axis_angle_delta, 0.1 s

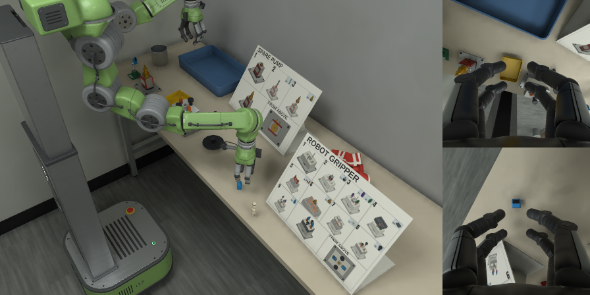R 398 -498 76, 0 0 -100, 78 62 0, 32, tips 19 -24 147, 18 24 147, -18 24 146, -18 -24 147. L 596 121 291, -1 0 -100, 33 -94 0, 31, tips 19 23 146, 18 -23 146, -18 -23 146, -18 22 146. Base. Camera -256 -1252 1124, 43 60 -68, 81 -59 -1

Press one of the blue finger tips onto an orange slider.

right position: -0.2 0.0 -0.2; rotation: 0.10 0.14 -0.98 0.5; gripper: 3.2; thumb: 0.0 0.0 0.0; index: 0.0 0.0 0.0; middle: 0.0 0.0 0.0; ring: 0.0 0.0 0.0
left position: 2.1 3.3 1.7; rotation: 0.02 -0.07 1.00 9.0; gripper: 3.1; thumb: 0.0 0.1 0.0; index: 0.0 0.0 0.0; middle: 0.0 0.0 0.0; ring: 0.0 0.0 0.0
base: 0.0 0.0 0.0
